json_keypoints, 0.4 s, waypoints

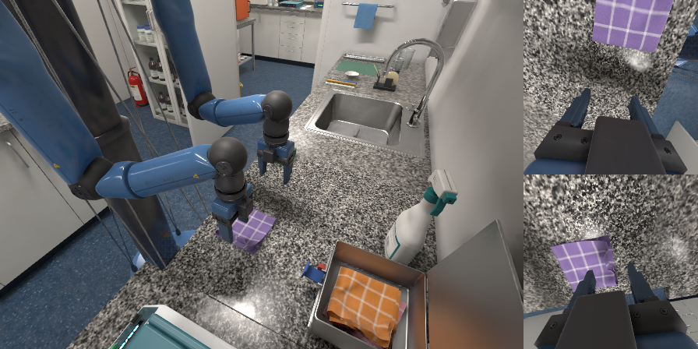R 416 -114 78, 0 0 -100, -13 -99 0, 59. L 445 97 91, 2 0 -100, -99 13 -1, 71. Base. Camera 614 -431 580, -28 70 -66, 93 38 1
{"right": {"points": [416.4, -113.9, 197.6, 421.1, -74.6, 77.6, 411.0, -153.0, 77.5]}, "left": {"points": [442.8, 97.0, 211.3, 399.5, 103.4, 90.6, 489.9, 91.2, 92.0]}, "base": [0.0, 0.0, 0.000]}

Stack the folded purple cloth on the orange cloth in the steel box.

{"right": {"points": [416.2, -115.8, 185.3, 421.2, -76.9, 66.3, 411.3, -148.2, 64.4]}, "left": {"points": [442.7, 97.1, 211.4, 399.3, 103.5, 90.7, 489.7, 91.4, 92.1]}, "base": [0.1, 0.1, 0.000]}
